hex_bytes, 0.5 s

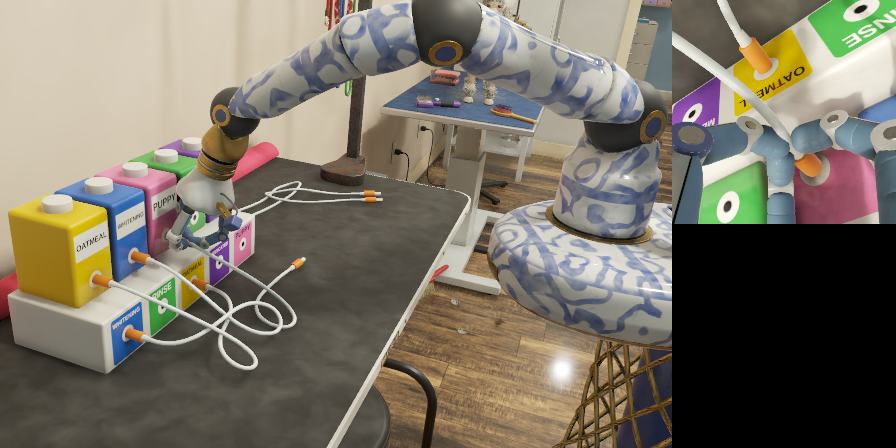R -214 475 957, -33 94 12, -94 -31 -14, 1, tips 0 -4 131, 11 8 132, -7 2 130. Base. Camera 582, 3 40 92, 100 -7 0

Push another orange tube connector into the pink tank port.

7F98198137F27EF7FBDA9800800800800800800800800800800800800
